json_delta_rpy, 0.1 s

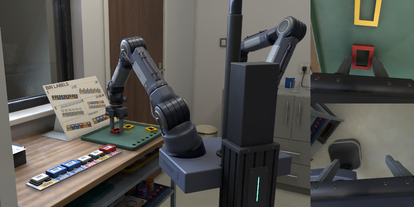R 338 -290 223, 0 0 -100, 0 -100 0, 110. L 522 316 28, 0 0 -100, -77 -64 0, 45. Base. Camera -1039 677 523, 92 -34 -22, -34 -94 0

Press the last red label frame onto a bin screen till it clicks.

{"left": {"position": {"x": -8.1, "y": 5.1, "z": 9.1}, "grip": 0.31}}
